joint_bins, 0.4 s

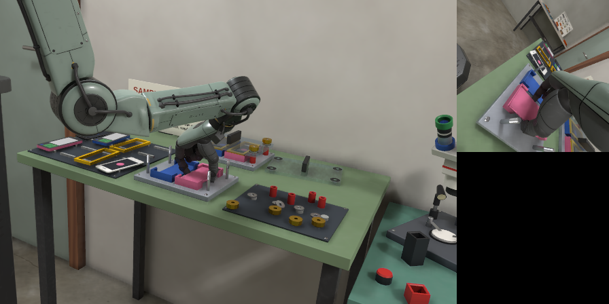R joints 40 9 88 40 -102 -120, 487 -173 28, 28 -5 -96, 14 99 -1, 35, tips 19 19 149, 19 91 150, 8 54 75, -14 52 67. Torso joints 736. Camera -491 -542 431, 91 27 -31, 31 -95 8

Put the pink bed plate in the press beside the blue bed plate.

129 128 128 129 128 128 79 127 120 128 127 135 129 128 128 128 128 128 128 128
